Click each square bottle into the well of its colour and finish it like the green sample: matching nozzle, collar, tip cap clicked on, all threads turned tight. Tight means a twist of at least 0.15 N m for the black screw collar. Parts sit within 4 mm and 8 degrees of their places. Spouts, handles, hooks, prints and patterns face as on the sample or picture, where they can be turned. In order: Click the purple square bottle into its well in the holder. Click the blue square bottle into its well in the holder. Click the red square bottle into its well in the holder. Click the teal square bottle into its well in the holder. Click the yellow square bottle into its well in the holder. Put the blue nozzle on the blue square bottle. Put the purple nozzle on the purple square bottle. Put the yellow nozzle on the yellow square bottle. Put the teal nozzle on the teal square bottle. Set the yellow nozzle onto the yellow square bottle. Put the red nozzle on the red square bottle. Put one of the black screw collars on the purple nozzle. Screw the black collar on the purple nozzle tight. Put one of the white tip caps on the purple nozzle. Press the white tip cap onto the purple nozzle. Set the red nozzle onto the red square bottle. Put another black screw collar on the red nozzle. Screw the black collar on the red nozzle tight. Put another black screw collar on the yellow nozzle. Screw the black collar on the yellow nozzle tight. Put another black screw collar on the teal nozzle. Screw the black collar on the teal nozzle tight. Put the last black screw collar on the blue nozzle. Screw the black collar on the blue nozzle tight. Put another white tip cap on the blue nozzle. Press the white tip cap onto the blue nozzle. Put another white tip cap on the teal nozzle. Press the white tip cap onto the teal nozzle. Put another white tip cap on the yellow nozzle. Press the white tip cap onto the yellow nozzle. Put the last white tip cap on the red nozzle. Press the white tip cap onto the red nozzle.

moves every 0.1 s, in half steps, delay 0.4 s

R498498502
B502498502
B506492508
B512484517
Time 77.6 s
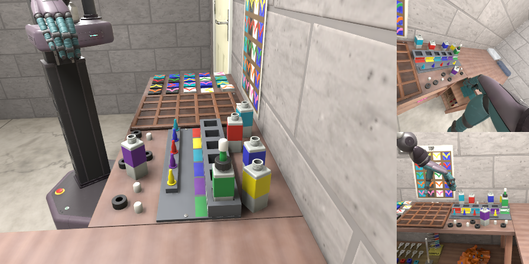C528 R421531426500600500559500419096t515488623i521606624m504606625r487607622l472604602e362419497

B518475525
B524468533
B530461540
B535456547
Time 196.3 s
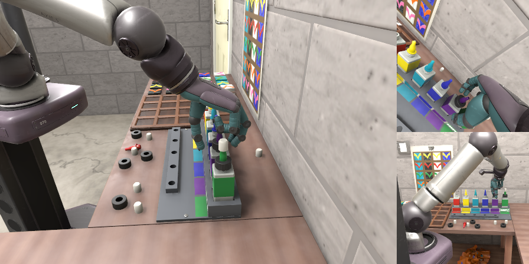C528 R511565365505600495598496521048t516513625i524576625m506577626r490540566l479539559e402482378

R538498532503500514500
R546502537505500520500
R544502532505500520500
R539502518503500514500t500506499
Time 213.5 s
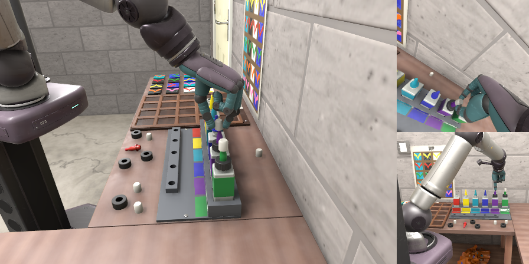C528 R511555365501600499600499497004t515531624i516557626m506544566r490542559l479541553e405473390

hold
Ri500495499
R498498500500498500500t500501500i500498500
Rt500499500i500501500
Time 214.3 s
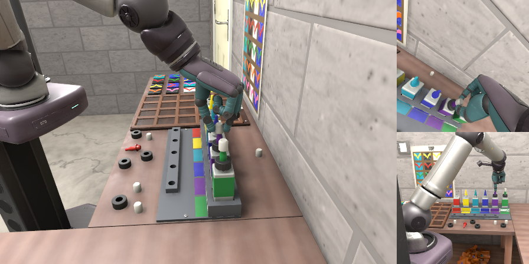C528 R511557365501600499600499498005t515531625i516559627m506544566r490542559l479541553e405474389

R516470501508500500500m500501504r500501504l501498503
R524480501512500501500m500501503r500500502l501498503
R528492500512500501500i500499500m500500502r500500502
R520500501m500500502l500500502
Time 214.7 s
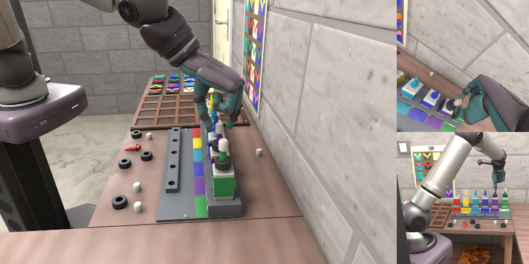C528 R511555365501600499600499497014t515525625i515566625m506544567r490542560l478540554e405473390

R510506501m500500502r500500502
R500512502r500499501
R498520500m500500502r500499501l500500501
R496528500
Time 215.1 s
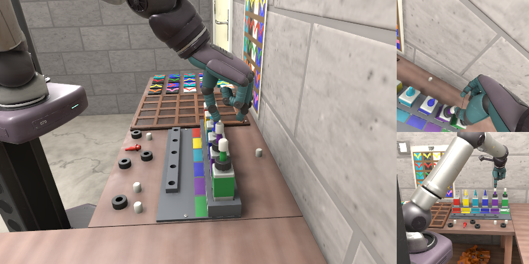C528 R516552365500600506600500497015t515526624i515568626m506545571r490542563l479538557e407475388

R498538500m500499501r500499501
R498540500m500499501
Rr500499501l500501501
hold
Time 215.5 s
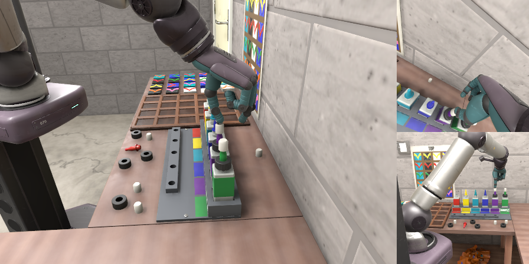C528 R516553365500600506600500497015t515526624i515567626m506545573r490541565l479538559e408477388

hold
R498516500e493506488
R496498502500498500500t499499501
R486482509494490498500
R473470520486480497500t499499501
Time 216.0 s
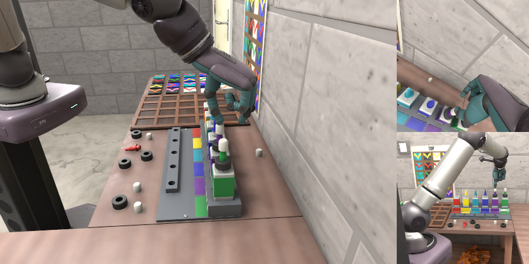C528 R516553365500600506600500497013t516527624i515567626m507544574r490540566l478539560e409477387

R456474531480470495500
R442488539476464495500
R436510544474460495500
R436520544474460493500
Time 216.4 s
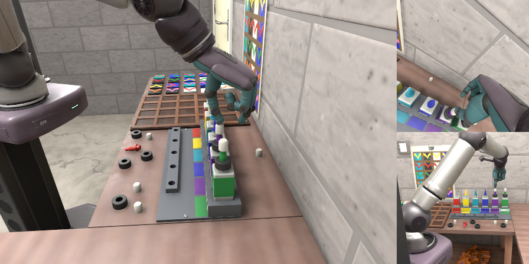C528 R516553365498600505600502498014t515526624i515567626m507544574r490540566l478539560e408477387

R436526544474460493500t501500500
R436528542475460491500
R436532542475460489500
R436534540477460487500
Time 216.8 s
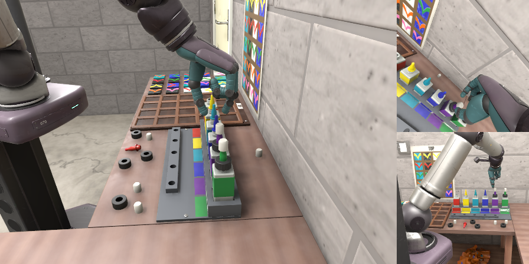C528 R508550371501600492598500518014t514526625i515567626m507544574r490540566l478539560e400471390

R436534540477460487500
R438534540477460485500
R438536540479460485500
R438538538479460483500
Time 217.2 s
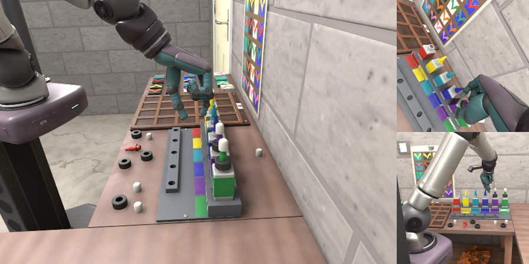C528 R498555378510597478591500541014t515526625i515567626m507544574r490540566l478539560e390468391

R436538536481460483500
R436538536481460481500
R438540536483460479500
R438540536485460479500
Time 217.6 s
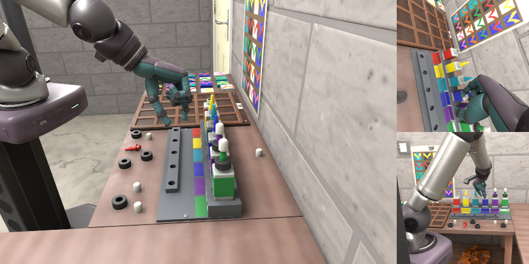C528 R488561384524592468579500561014t515526625i515567625m507544574r490540566l478539560e379469387

R438542536487460477500
R438540534489460477500
R440542533489460477500
R442542531489460477500
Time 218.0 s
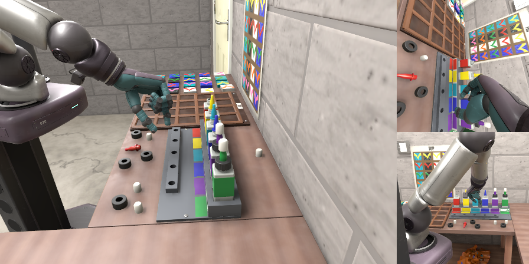C528 R478568390542584466562501578014t515526625i515567625m507544574r490540566l478539560e367476378

R442544533491460474500
R442546531493460474500
R448544529495462476500
R455542525497466478500
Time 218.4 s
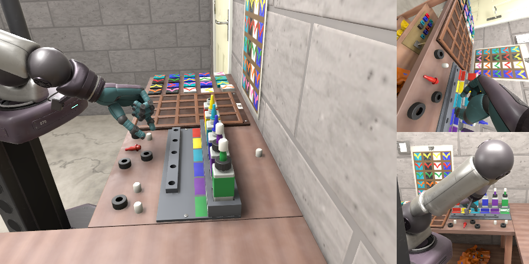C528 R467575397563573473540500592014t515526625i515567625m507544574r490540566l478539560e349497364

R471528518499478486500
R486516509500488492500
hold
R500502500
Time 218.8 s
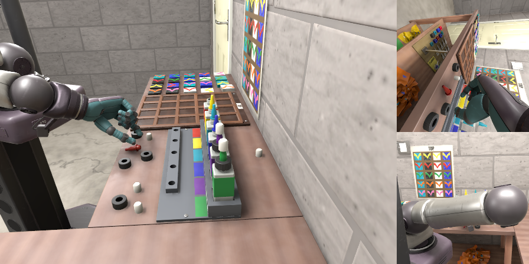C528 R459582402576563484520500598014t515526625i515567625m507544574r490540566l478539560e337517360

hold
hold
R500512502
R502524504500500502500
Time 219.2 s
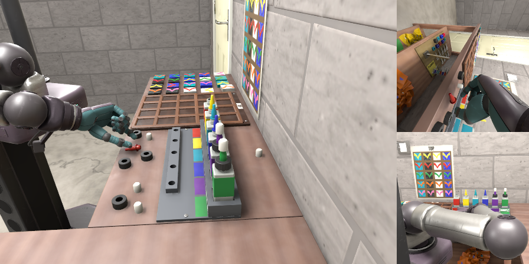C528 R456585405582557492510500600014t515526625i515567625m507544574r490540566l478539560e331530360

R502530504
R502526502
R500516502
hold
hold
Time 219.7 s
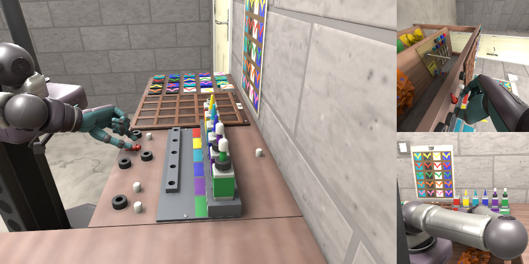C528 R456587405582557492509500600014t515526625i515567626m507544574r490540566l478539560e331531359

hold
R500500500500498500500t500507500i500495500
hold
R500502500i500494500
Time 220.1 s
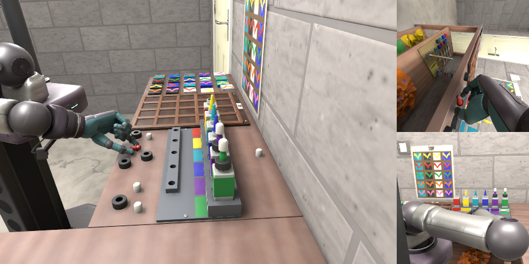C528 R456591405581558492509500600014t515526625i515567625m507544574r490540566l478539560e332533358

Rt500506500i501494500
R500502502500502500500t500506500i501494500
Rt500506500i501494500
R500500502500502500500t500504499i500496499
Rt501509496i501491496m500500498r500500498l501500498
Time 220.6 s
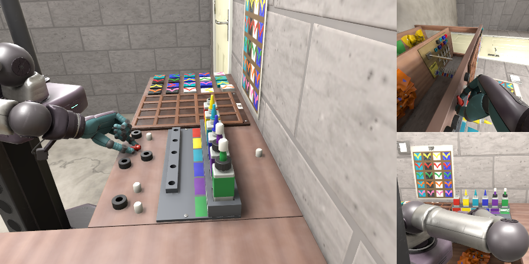C528 R456591405581558493509500600005t515532625i515562626m507544574r490540566l478539560e332533358

Rt501514494i502486494m500500497r500500497
Rt502515494i503485494m500500497r500500497l501500497
Rm500500497r500500497
Rm500500497r500500497l500500497
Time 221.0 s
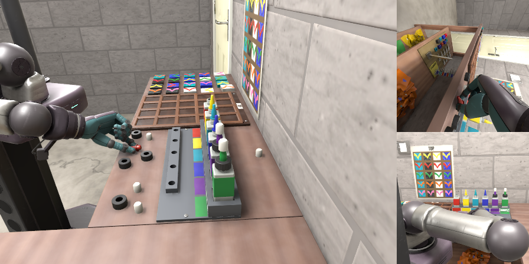C528 R456591405581558492509500600001t515535626i516559626m506544574r490540566l478539560e332533358

Rm500500497r500500497
hold
R500500502m500500497r500500497l500501498
hold
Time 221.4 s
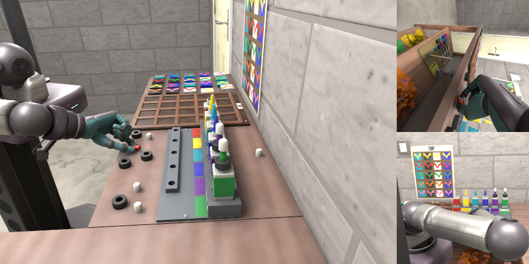C528 R456591405581558492510500600000t515536624i516558625m507544571r490540563l479539557e332533358

hold
R506478504500504506500m500500497r500501498l500501498
R512458505501508514500
R525446511503514526500
R535452516504518534500m500501499r499502499l500501499
